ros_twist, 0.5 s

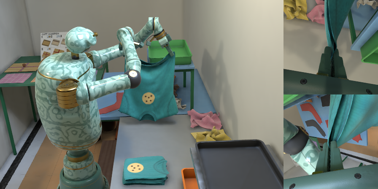R 316 263 460, 0 67 -74, -1 -74 -67, 2. L 572 259 456, 49 7 -87, -1 100 8, 3. Base. Camera 414 -1637 1027, -1 92 -40, 100 -1 -5

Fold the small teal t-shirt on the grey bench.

right_twist: {linear: {x: -0.002, y: 0.084, z: 0.001}, angular: {x: 0.00, y: 0.00, z: 0.00}}
right_gripper: {position: 0.004}
left_twist: {linear: {x: 0.018, y: 0.083, z: 0.001}, angular: {x: 0.36, y: 0.03, z: 0.10}}
left_gripper: {position: 0.006}
cmd_vel: {linear: {x: 0.000, y: 0.001}, angular: {z: 0.000}}
